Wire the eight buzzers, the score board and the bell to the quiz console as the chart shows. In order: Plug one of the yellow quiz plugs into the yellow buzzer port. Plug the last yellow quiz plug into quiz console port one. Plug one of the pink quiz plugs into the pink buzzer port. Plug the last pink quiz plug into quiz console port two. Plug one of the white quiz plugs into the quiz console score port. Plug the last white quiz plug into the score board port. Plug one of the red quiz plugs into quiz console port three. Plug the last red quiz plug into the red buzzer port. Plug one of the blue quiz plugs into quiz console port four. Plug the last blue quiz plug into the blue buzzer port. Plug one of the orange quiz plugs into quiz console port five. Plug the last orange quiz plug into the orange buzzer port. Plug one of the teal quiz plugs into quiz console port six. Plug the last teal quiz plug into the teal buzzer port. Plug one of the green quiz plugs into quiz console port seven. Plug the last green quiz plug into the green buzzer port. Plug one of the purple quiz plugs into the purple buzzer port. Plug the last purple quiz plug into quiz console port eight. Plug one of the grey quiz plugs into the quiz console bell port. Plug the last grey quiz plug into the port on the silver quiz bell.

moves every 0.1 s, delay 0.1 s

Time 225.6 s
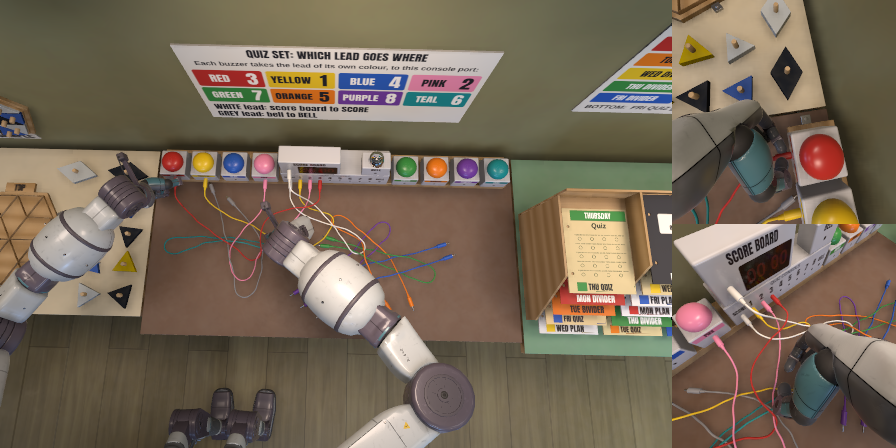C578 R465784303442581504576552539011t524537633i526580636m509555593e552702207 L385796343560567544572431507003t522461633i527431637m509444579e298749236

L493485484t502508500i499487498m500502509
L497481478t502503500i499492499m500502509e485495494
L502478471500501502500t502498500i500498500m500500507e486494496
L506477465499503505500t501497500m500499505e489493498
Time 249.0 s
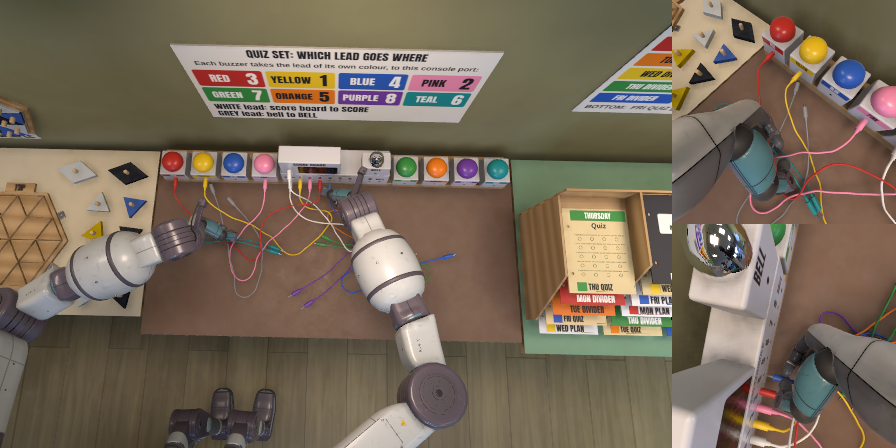C578 R500793336430556545561579495000t525543633i527568636m508556579e550710207 L430786303563578498570442459010t524464633i526420635m509446593e313746244

R499500506
R500500504
hold
R500500502t502506497i501494497
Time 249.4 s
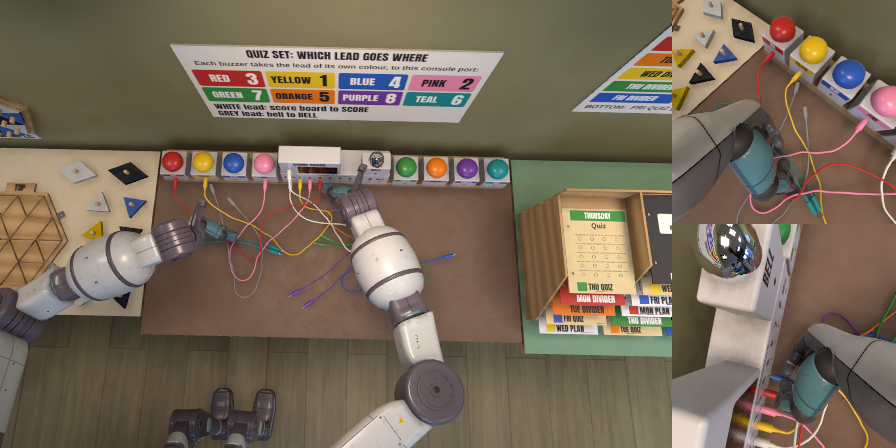C578 R500793337431556545561579494000t525543633i527568636m508556579e550710208 L430786303563578498570442459010t524464633i526420635m509446593e313746244

Rt502507497i501493497
Rt502508497i501492496
Rt502509496i502491495
Rt502510496
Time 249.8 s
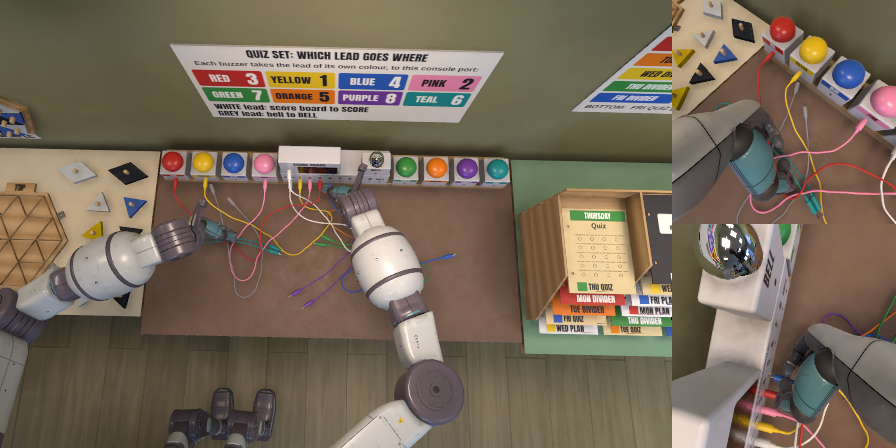C578 R500793338431556545561579495000t525543633i527568636m508556579e549710208 L430786303563578498570442459010t524464633i526420635m509446593e313746244

R500500502t503515493i503486492m500500501
R499499504t503520489i504481487
R499499505
R499499505t504521489i505479487
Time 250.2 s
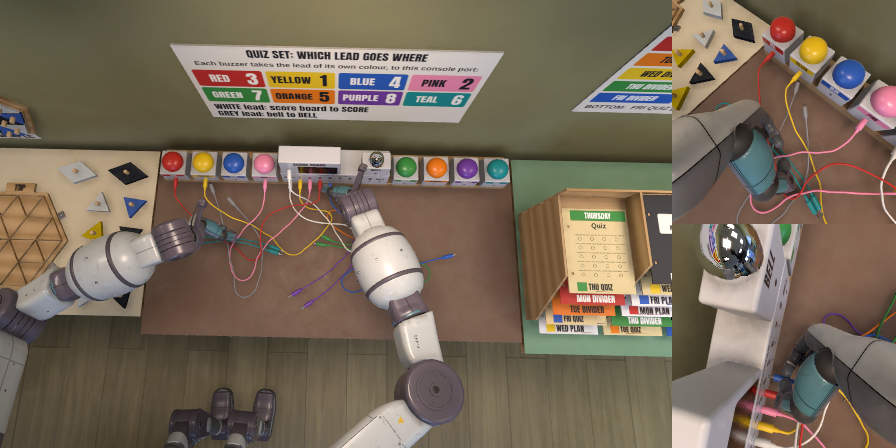C578 R500792338431556545561579495000t525544633i527568636m508556579e549710208 L430786303563578498570442459010t524464633i526420635m509446593e313746244

R500500505m500500499
R500499505
R500499506
R500499507
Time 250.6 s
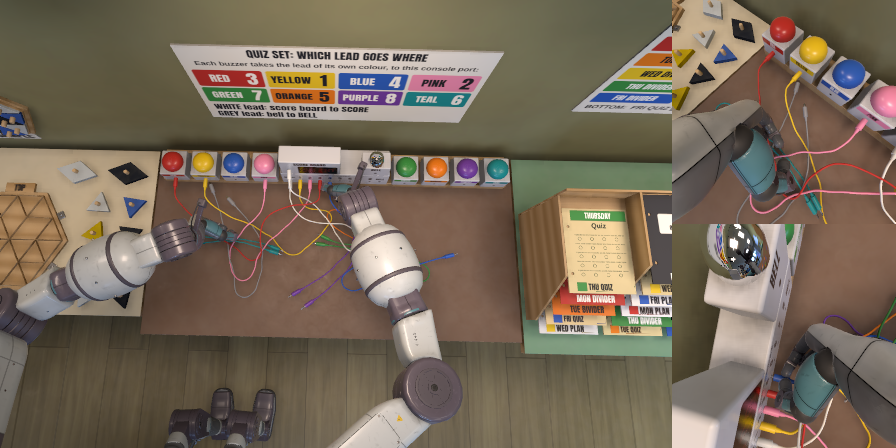C578 R500792339431556545561579494000t524544633i527568637m508556579e549711209 L430786303563578498570442459010t524464633i526420635m509446593e313746244

R499499508
R499499509
R499499509
R499499508e497497507
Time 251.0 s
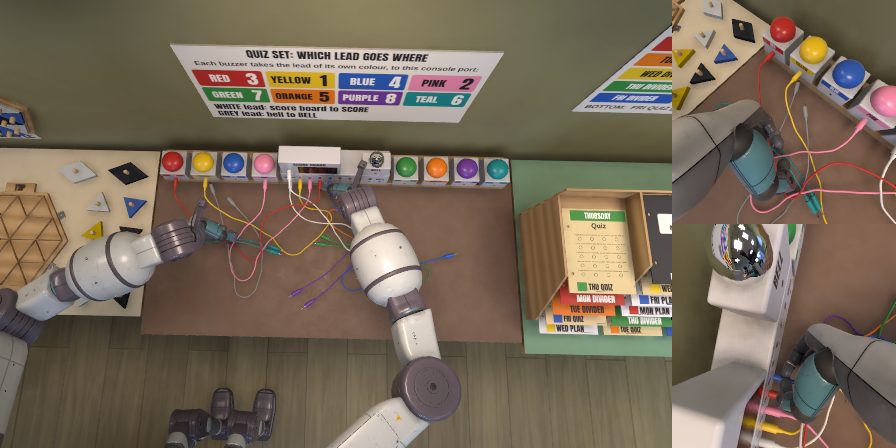C578 R500792340431556545561579494000t524544633i527568637m508556578e548711210 L430786303563578499570442459010t524464633i526420635m509446593e313746244

R499498508
R499498509
R499498510t504520488i505479485
hold
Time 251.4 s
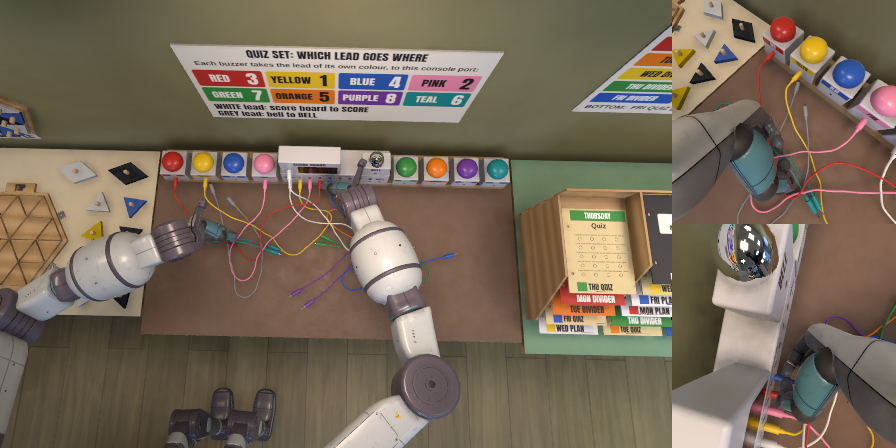C578 R500792341431557545561579494000t523544633i527568637m508556578e548710211 L430786303563578499570442459010t524464633i526420635m509446593e313746244

hold
hold
R499499505
R499499502
R499500500500499500500
